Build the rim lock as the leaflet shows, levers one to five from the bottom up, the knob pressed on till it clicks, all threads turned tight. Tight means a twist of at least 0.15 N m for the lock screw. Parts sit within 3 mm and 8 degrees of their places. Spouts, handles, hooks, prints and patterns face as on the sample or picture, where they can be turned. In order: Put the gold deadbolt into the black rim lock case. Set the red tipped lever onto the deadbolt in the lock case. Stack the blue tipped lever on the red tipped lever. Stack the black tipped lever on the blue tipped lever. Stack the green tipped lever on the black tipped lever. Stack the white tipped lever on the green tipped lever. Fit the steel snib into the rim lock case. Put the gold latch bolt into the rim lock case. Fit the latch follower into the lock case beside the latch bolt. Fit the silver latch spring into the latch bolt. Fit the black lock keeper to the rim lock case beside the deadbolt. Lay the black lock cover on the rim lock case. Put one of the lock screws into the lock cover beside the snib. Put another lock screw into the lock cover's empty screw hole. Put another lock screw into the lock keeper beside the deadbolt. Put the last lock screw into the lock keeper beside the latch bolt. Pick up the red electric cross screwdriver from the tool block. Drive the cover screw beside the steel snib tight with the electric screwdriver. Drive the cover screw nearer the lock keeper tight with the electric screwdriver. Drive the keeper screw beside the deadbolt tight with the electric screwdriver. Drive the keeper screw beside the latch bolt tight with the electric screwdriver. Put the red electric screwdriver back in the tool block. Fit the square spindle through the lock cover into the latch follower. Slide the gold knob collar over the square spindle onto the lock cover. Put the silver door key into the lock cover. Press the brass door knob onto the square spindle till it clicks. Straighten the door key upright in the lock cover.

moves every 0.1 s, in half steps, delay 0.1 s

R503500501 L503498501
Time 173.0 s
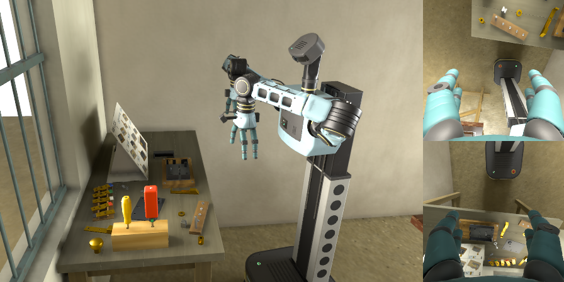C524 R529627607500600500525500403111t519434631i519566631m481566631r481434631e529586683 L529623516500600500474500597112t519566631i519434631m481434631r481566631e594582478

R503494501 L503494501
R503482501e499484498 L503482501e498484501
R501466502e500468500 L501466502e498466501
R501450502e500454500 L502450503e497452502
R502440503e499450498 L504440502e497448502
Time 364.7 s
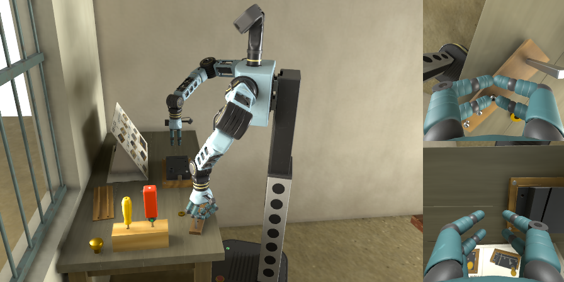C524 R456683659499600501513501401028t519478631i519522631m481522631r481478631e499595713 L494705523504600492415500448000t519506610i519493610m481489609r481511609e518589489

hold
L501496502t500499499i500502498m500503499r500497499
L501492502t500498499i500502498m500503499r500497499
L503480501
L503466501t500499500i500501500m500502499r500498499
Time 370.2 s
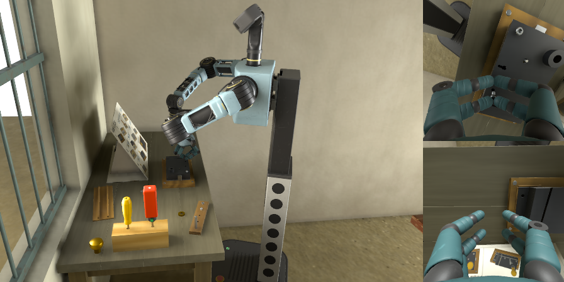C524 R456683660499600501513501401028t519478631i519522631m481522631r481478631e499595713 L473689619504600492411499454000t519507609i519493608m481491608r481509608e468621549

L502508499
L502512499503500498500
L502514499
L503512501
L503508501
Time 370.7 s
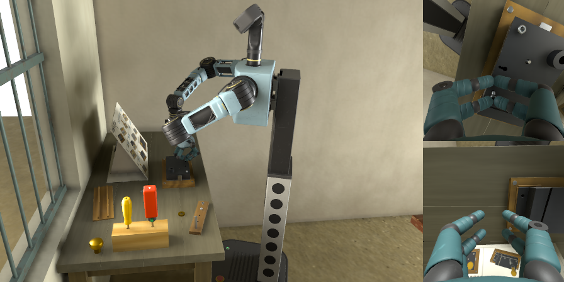C524 R456683660499600501513501401028t519478631i519522631m481522631r481478631e499595713 L473692619505600494411502454000t519507609i519493608m481491608r481509608e469622548

hold
L502500499
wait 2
L502504499
L502508499
hold
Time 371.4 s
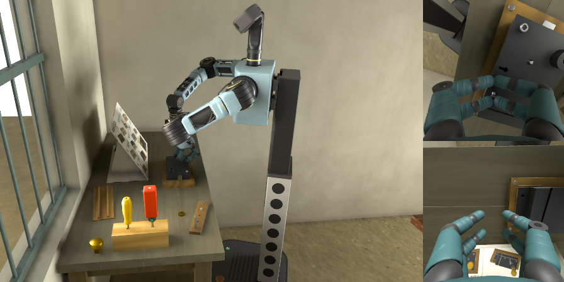C524 R456683660499600501513501401028t519478631i519522631m481522631r481478631e499595713 L473693619505600494411502454000t519507609i519493608m481491608r481509608e469623548

hold
hold
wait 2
R505498508 L502502499
R508498519 L502504499
R510498541 Lt500501500i500499500m500500499r500500499
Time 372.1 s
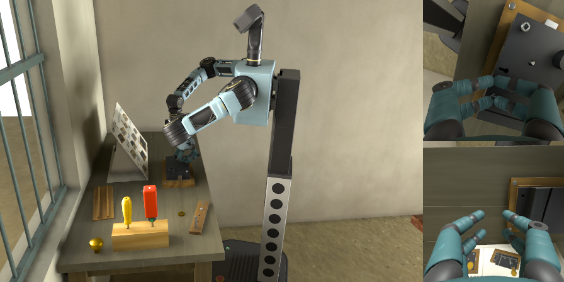C524 R456683660499600501513501401028t519478631i519522631m481522631r481478631e500595714 L473694619505600494411502454000t519507609i519493608m481492608r481509609e469623548

R514500562 Lt500504500i500496500m500498500r500502500
R521500587 Lt500506501i500494501m500496501r500504501
R526498605e560490559 Lm500495501r500505501
R529498615e563486557 Lm500497501r500504501
R529498615 Lt500501500r500502500
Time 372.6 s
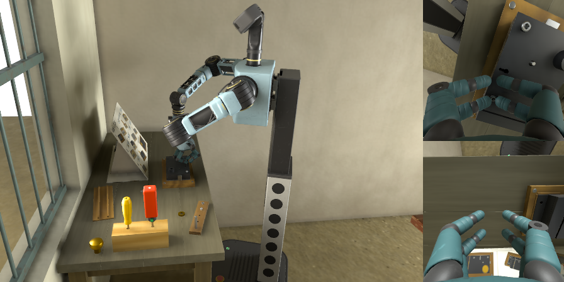C524 R459682678499600501513501401028t519478631i519522631m481522631r481478631e512593726 L473694619505600494411502454009t519513609i519488609m481488609r481512609e470623548

R526500602
R521498584
R515498560 L502490499
R510498537 L501480497
R505500518 L501460494
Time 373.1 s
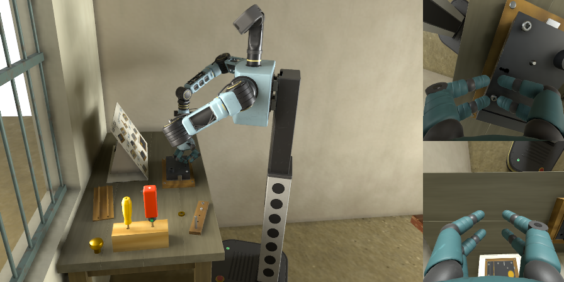C524 R464682698499600501513501401028t519478631i519522631m481522631r481478631e523592733 L473694620505600494411502454010t519513609i519487609m481487609r481513609e469623548

L503446486500506500500t500501500i500499500m500499500e489472486
L508458454500526500500
L516480418500546500500
R502498496 L522502390500562500500
L525512377500568500500
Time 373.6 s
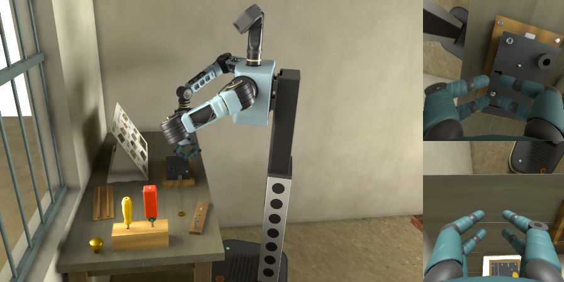C524 R464683699499600501513501401028t519478631i519522631m481522631r481478631e523592734 L475686611504600494404502471012t519514609i519486609m481486609r481513609e469617536

L525516374498572501500
L525518374498572501500
L525518374498572501500
L524516375497572499500
L524516375497570499500
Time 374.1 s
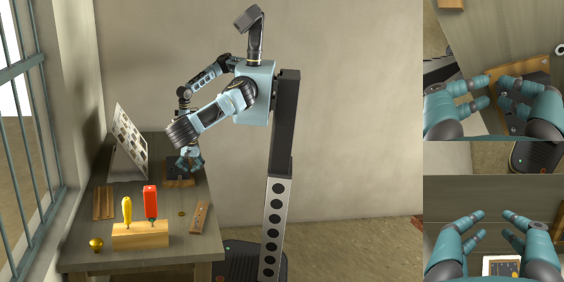C524 R464683699499600501513501401028t519478631i519522631m481522631r481478631e523592734 L480690583499600493403501525012t519514609i519486609m481486609r481513609e481609512

L525516377498570501500
L526514375498570501500
L526512375498572501500
L525510377498570501500
L523508382498568501500
